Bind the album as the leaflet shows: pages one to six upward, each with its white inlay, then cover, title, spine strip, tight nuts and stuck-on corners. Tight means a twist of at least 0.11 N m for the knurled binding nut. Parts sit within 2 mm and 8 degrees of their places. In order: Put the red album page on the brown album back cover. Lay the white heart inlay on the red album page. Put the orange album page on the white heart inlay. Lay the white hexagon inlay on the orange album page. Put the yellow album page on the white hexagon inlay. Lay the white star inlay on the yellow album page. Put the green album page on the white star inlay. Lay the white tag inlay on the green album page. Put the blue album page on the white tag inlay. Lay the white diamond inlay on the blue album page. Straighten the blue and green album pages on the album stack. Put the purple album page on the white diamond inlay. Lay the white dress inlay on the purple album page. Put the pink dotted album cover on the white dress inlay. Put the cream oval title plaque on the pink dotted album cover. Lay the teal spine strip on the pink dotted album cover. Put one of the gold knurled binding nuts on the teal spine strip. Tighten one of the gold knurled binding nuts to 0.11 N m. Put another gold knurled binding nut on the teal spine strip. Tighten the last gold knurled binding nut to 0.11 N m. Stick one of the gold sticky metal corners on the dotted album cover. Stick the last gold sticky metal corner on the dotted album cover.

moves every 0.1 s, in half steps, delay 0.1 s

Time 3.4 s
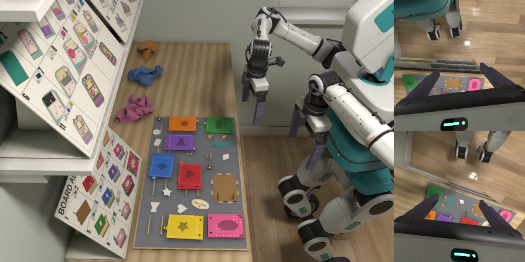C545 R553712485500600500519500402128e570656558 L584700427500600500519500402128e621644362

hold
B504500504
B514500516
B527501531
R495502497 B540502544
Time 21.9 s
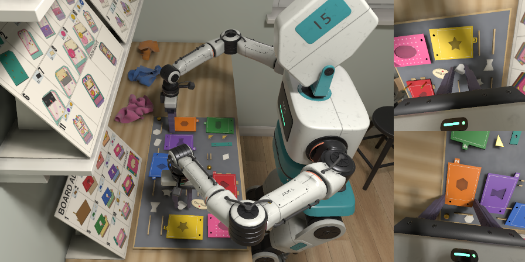C545 R477761520500600499498499400088e538683563 L493755415499600500400499498032e532677351

L589462555498502499500e496470512
L604476564500504497500
Re500492500 L609498567
L606518565501502498500
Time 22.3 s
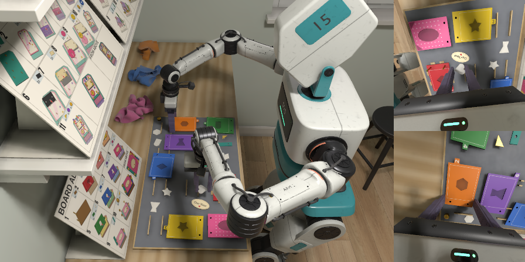C545 R477761520500600499498499400088e538682563 L514750429499600500400499500032e530672356

L587532554501502498500
L563534539501502498500
L537524524
L518516513501502498500
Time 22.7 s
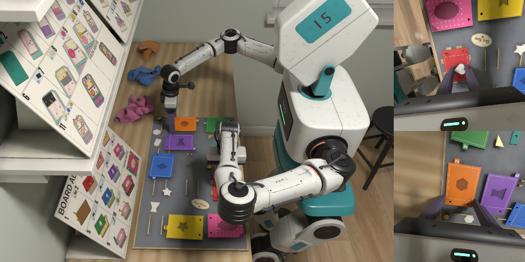C545 R477761520500600500498500400088e538682563 L528756437499600500400499502032e526674363

L509518504
L502520501
L500514500
L500506500
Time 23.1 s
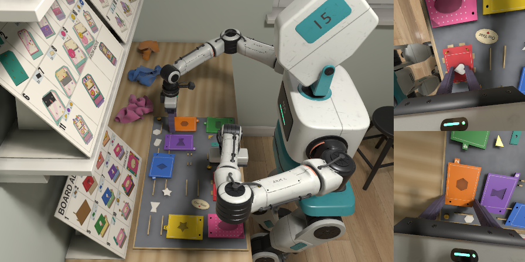C545 R477761520500600499498499400088e538682563 L530760438500600500400500502032e525676365

L500502500
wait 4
L498502499
L497504498500498500500
L498504499
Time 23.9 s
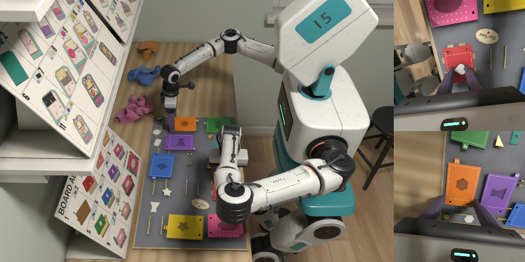C545 R477761520500600499498499400088e538682563 L530760438500600500400500502032e525677364

L498504499
L500504500
L500502500500500500510
L500500500500500500508
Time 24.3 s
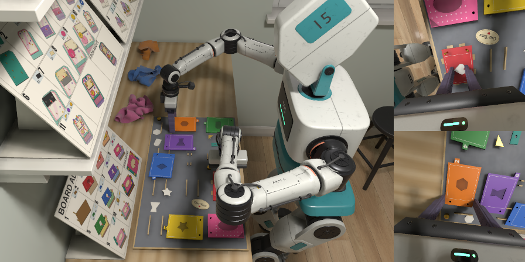C545 R477761520500600499498499400088e538682563 L529761438500600500400500501032e525677364

hold
hold
hold
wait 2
L500496500
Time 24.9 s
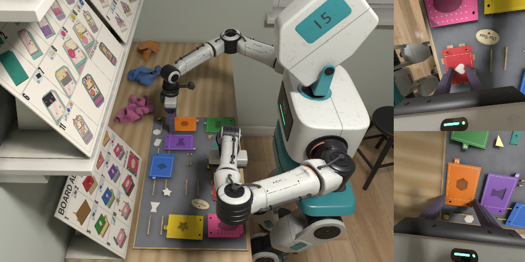C545 R477761520500600499498499400088e538682563 L529761438500600500400500501040e525677364

L500490500
L500486500
L500486500
hold
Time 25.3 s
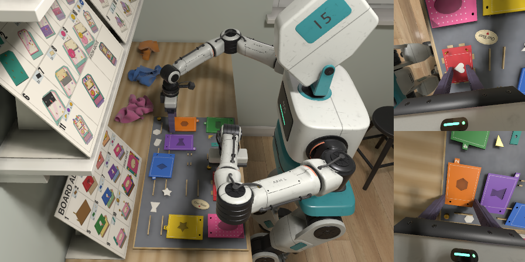C545 R477761520500600499498499400088e538682563 L529759438500600500400500501040e525676364

L500498500
hold
hold
R500478500 L500490500
R502460494500498500500 L499478494500500500540
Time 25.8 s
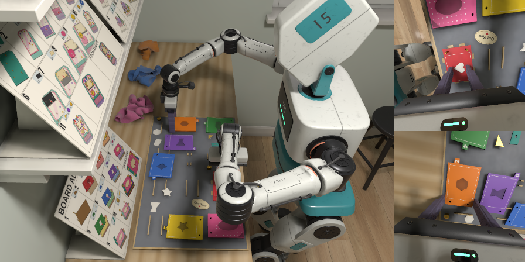C545 R477759520500600500498500400088e538681563 L529757438500600500400500501040e525675364

R516460463500482500500 L493466465500500500540
R532470427500466500500 L483458434500500500540
R541474399500456500500e481482472 L475454407500500500540e558476414
R549474388501448498500e474480460 L470452393500500500540
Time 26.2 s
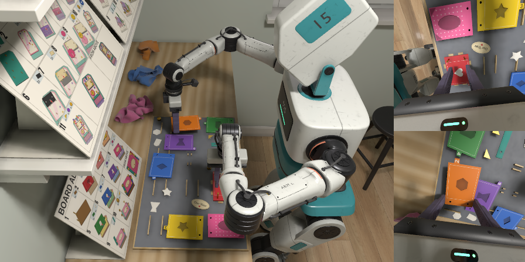C545 R481753509499600499516500401088e537679562 L527750428500600500400500501044e530673356

R553476383501446498500e472484453 L469456388498500499540
R552480380498446499500e469488444 L468462385
R552484380498446499500e467494435 L468470382
R552488380498444499500e469494429 L470478383
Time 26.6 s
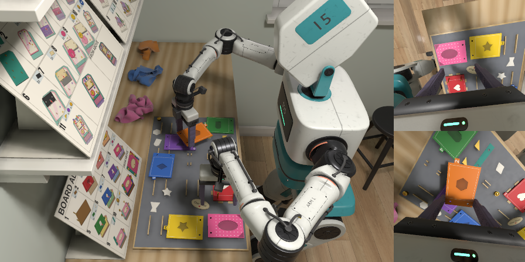C545 R494747480500600500559500419088e529675547 L519740400500600501400500501095e552671332

R551494382500444500500e470494418 L473486400
R551496382500446500500e473498410 L478492421
R552500380498446499500e478504406 L485498448
R552504380497446500500e484504401 L492500473499500502500
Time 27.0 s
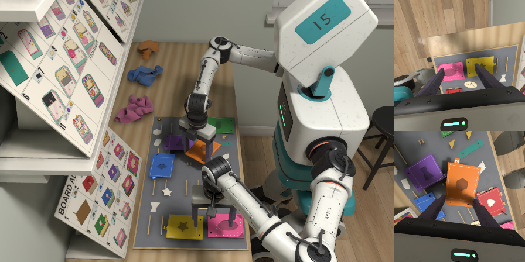C545 R506746454500600500587500451088e523674527 L515738382500600501400500501095e563674325

R551508382497446500500e492504397 L497500490
R549510385499446502500
R541510404499456502500
R531508429497468500500 L500500500
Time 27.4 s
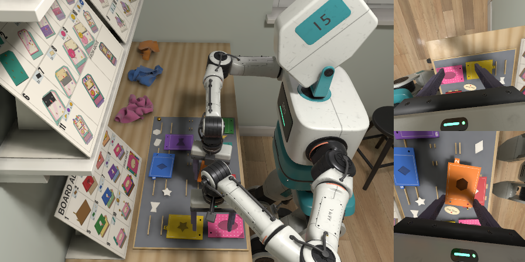C545 R517748429500600500599500488088e523676504 L514738381500600500400500502095e564674324

R518506457498480499500
R511506478500490500500
R503506492
R498508499
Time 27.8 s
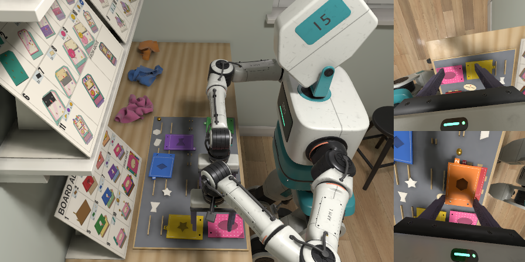C545 R520750423500600500600500498088e524677498 L514738381500600500400500502095e564674324

R499506502
hold
R500500500
hold
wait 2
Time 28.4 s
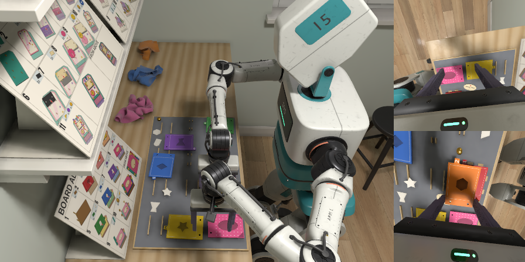C545 R520751423500600500600500498088e524678498 L514738381500600500400500502095e564674324

hold
R517502504
R536502508
R540502509 L500500500
R534502507
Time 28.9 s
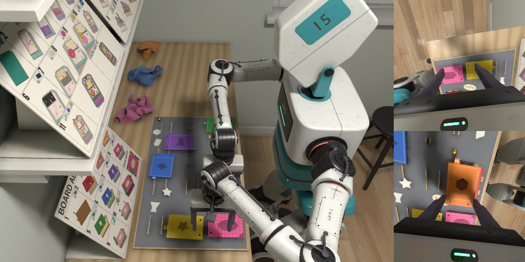C545 R526751425499600499600500498088e523678500 L514738381500600500400500502095e564674324

R521504505
R510506502
R504510501
R503514500e501498496
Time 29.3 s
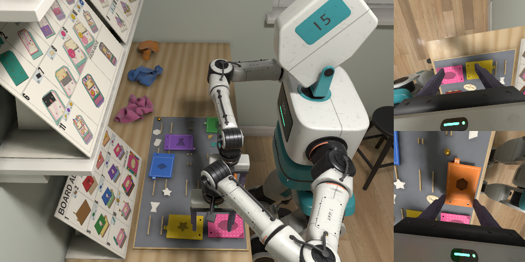C545 R529752425500600500600500498088e523678500 L514738381500600500400500502095e564674324

Re500500500
R500502500
hold
hold
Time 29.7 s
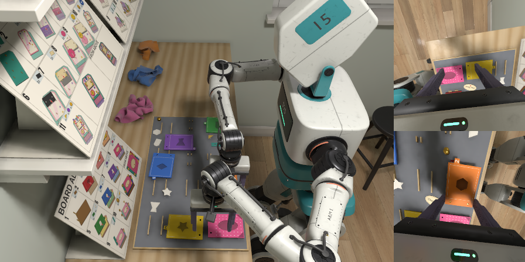C545 R529754425500600500600500498088e523678500 L514738381500600500400500502095e564674324

hold
R499502502
R499506502
R500508500
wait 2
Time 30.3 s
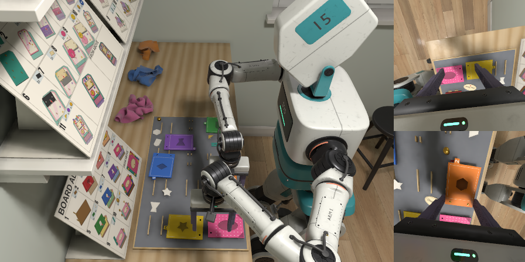C545 R529755425500600500600500498088e523679500 L514738381500600500400500502095e564674324

hold
R500508500
R500518500
R500524500
R500522500
